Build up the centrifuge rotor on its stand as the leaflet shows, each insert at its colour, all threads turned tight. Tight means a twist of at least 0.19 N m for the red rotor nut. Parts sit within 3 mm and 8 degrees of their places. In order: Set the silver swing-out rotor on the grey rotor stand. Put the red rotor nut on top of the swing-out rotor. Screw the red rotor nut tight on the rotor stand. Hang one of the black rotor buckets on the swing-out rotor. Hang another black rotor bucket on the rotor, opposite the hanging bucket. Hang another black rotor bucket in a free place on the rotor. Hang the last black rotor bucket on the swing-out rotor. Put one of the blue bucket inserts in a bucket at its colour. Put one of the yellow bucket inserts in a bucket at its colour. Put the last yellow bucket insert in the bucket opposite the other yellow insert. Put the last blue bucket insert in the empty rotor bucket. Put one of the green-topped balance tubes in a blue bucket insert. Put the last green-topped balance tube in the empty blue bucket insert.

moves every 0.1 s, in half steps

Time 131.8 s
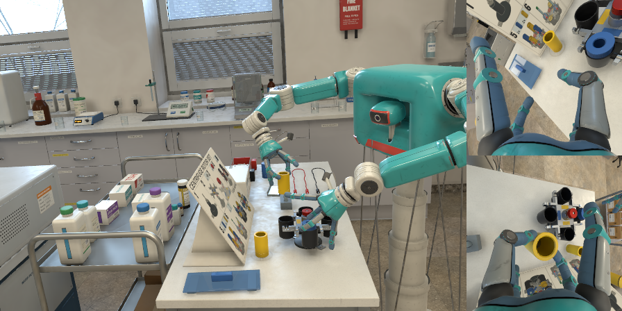C516 R535625603539579452422500437036t500476623i578500621m500525622r422500621e545571693 L542631522430564532542500591058t500536623i593500612m500465623r407500611e646570491

R498502418499536501500e504498453
R498504418499536501500e505494446
R497502417499536501500e509496441
R497504419500534500500e513496437
R497508428500532500500
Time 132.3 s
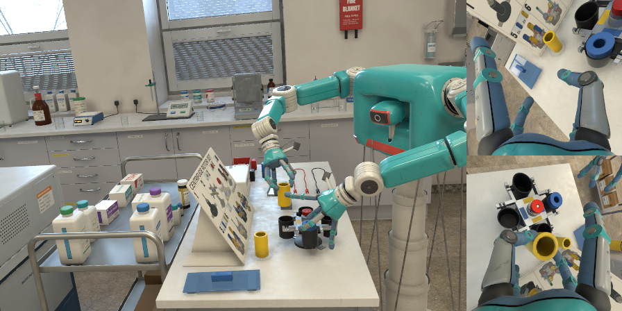C516 R533627579521579442406500467036t500476623i578500621m500525622r422500621e548570676 L542631522430564532542500591058t500536623i593500612m500465623r407500611e646570491

R498510442499526501500
R499510459499518501500
R499510477499512501500
R501508490
R501506499
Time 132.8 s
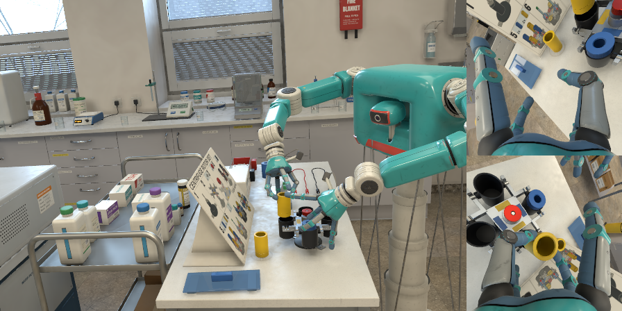C516 R532630569511579439402500482036t500476623i578500621m500525622r422500621e551571667 L542631522430564532542500591058t500536623i593500612m500465623r407500611e646570491

R501500501500500500500
hold
hold
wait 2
R504498501
R506502500
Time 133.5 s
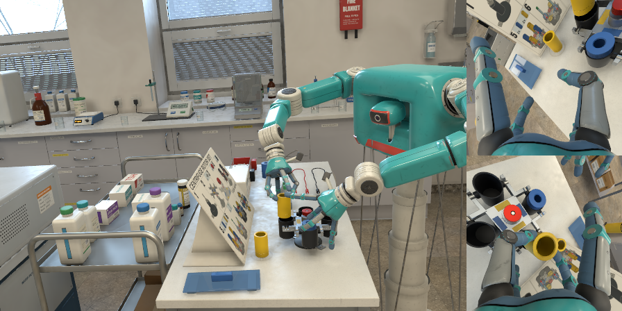C516 R532631569511579439402500482036t500476623i578500621m500525622r422500621e551572667 L542631522430564532542500591058t500536623i593500612m500465623r407500611e646570491

R507506498
R506508500
R503508500
R501508501
R501508501
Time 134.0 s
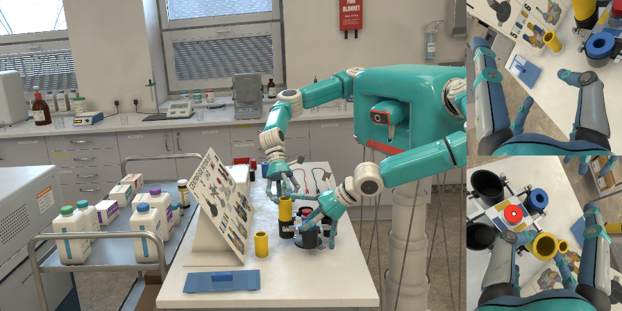C516 R533634569511579439402500482036t500476623i578500621m500525622r422500621e551574667 L542631522430564532542500591058t500536623i593500612m500465623r407500611e646570491

R501508501
R503504500
R503500500
hold
hold
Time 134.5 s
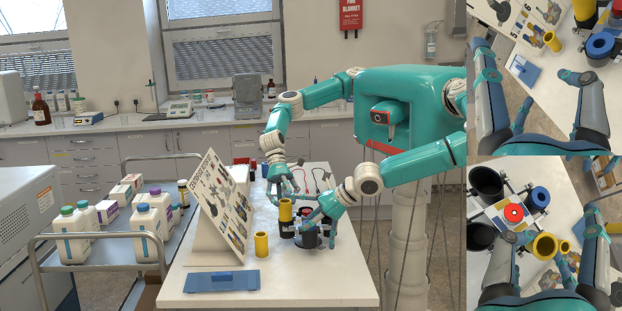C516 R533636569511579439402500482036t500476623i578500621m500525622r422500621e551575667 L542631522430564532542500591058t500536623i593500612m500465623r407500611e646570491

hold
R501502501
R501510501
R501522501
R500532503
R500534503
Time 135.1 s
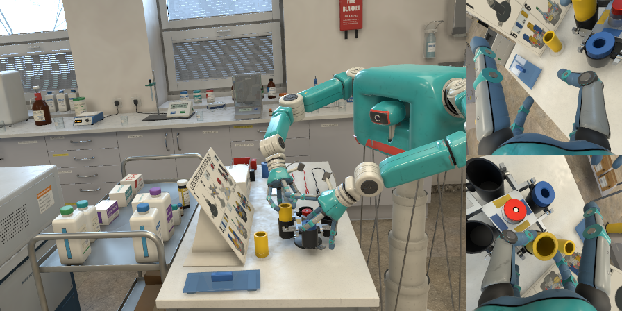C516 R533640569511579439402500482036t500476623i578500621m500525622r422500621e553578666 L542631522430564532542500591058t500536623i593500612m500465623r407500611e646570491

R501532501t500512495m500483493
R500526503t500504498m500494498
R500514503t500499500m500501500
R501506501t500498500m500502500
Rt500497500m500503500
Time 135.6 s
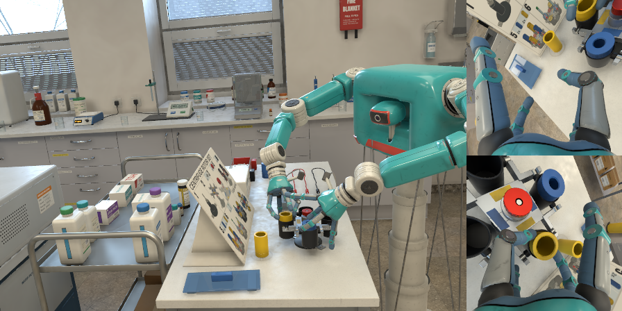C516 R532647569511579439402500482040t500474623i578500621m500527623r422500621e554583665 L542631522430564532542500591058t500536623i593500612m500465623r407500611e646570491

R501494501t500496500m500504500
R501488501 L501498501
R502482504t500497500i509500495r491500495 L496500507499502499500
R501480511500502500500t500495500i513500491m500504500r486500491 L485502516500504497500
R495480530500508500500t500495500i513500491m500505500r486500491 L472506529498506496500
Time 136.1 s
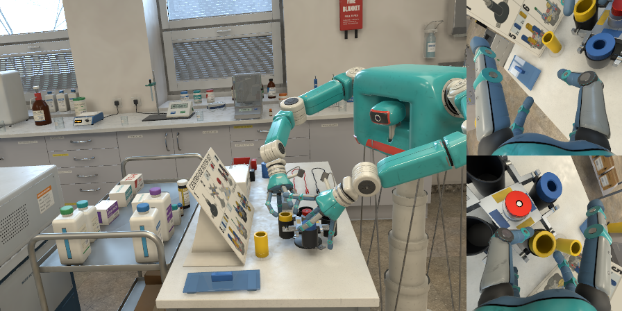C516 R532644570510579439402500483049t500469623i584500618m500532623r416500618e553581667 L540631524431565533544500590058t500536623i593500612m500465623r407500611e643571491

R489480552500514500500t500496500i509500493m500504500r490500492e471466557 L460510542495508493500e445506523
R482484575500520500500i507500494r494500495e468458576 L448514555494510492500e427508537
R478490593500524500500i505500496r496500496e473456591 L438516560494512492500
R478494603499528499500e478454593 L437518562495514490500
R478494606499528499500 L441518560495512490500
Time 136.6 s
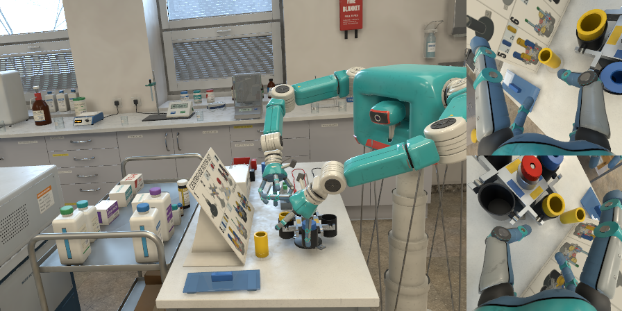C516 R527642591498579438400500503057t500465623i596500609m500535623r405500609e546569688 L526637538441571537553500585058t500536623i593500612m500465623r407500611e625576503

R479494605500528500500r499500499 L450520550494508492500
R478494606500528500500 L460522539494508495500
R478494606501530499500 L475520526
R479496605501530499500 L487516515
R485496604500528500500e521494591 L493510507500500500500
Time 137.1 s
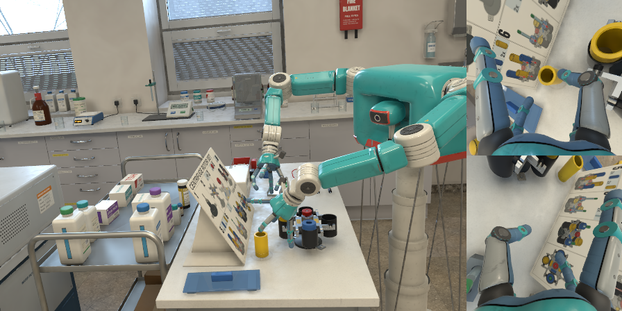C516 R520641621481579441405500530057t500465623i596500609m500535623r404500609e547562712 L516643548446575538558500582058t500536623i593500612m500465623r407500611e613581515

R491496607500528500500e527496591 L497506503
R495496608500528500500 L499500501
R499498606500528500500
R502496606500528500500
R502498606500528500500
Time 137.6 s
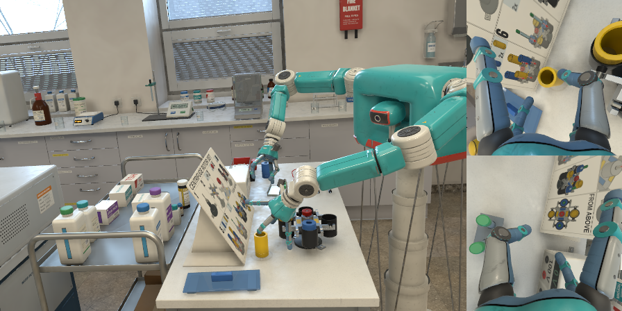C516 R518641651466579449416500555057t500465623i596500609m500535623r404500609e557562737 L515644549447575538558500582058t500536623i593500612m500465623r407500611e612582516

R503498605500528500500e551488572
R505498606500528500500e550480561
R509496607500530500500e557484562
R513496605500528500500e558484555
R518496607500528500500
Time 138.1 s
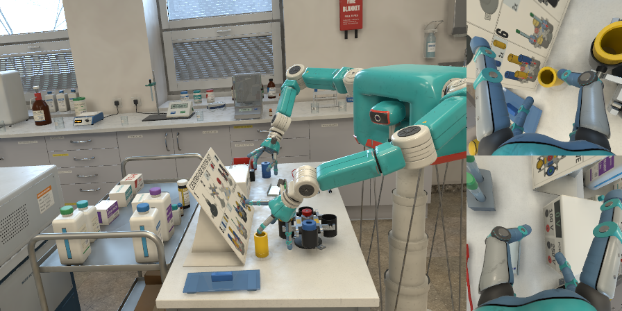C516 R520640681453579460434500575057t500465623i596500609m500535623r404500608e573557755 L515644548447575538558500582058t500536623i593500612m500465623r407500611e612582516

R523496603500528500500
R527496605500528500500
R527496599500528500500
R520496568500520500500
R511498536500510500500
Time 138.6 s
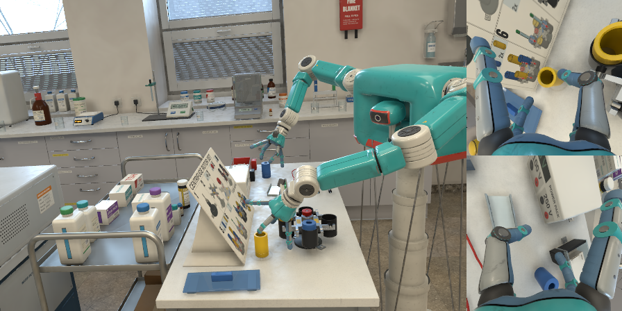C516 R526640707445579472455500589057t500465623i596500609m500535623r404500608e588550765 L515644549447575538558500582058t500536623i593500612m500465623r407500611e612582516

R507498519500506500500
R505498518500504500500
R507498519500504500500
R507496522500506500500
R505496521500506500500
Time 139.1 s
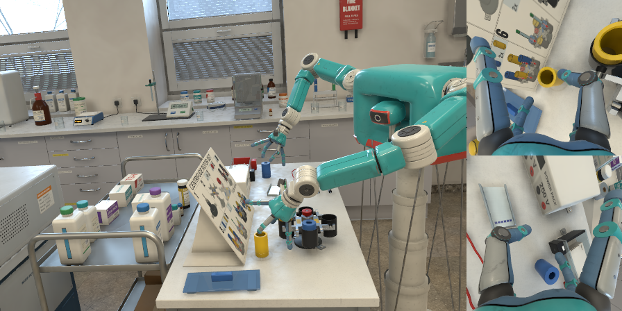C516 R527640712444579475460500591057t500465623i596500609m500535623r404500608e591547766 L515644549447575538558500582058t500536623i593500612m500465623r407500611e612582516

R507498519500506500500
R507498522500506500500e516502506
R507498522500506500500e519506509
R508498521500506500500e519504509
R507496519500506500500e513498506
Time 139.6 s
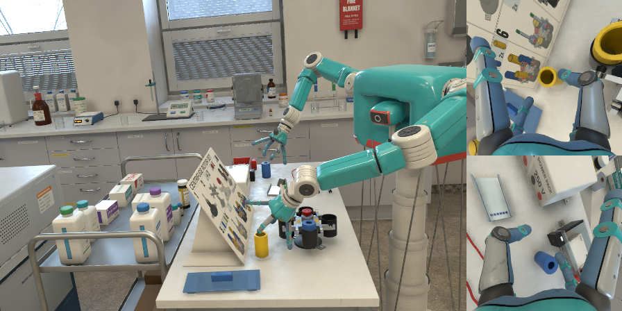C516 R529640718443579478465500594057t500465623i596500609m500535623r404500608e595547767 L515644548447575538558500582058t500536623i593500612m500465623r407500611e612582516

R507498519500506500500e513498506
R504496520e516502506
R507500519500504500500e516504506
R507496519500506500500e514502505
R505496518500506500500e516502506
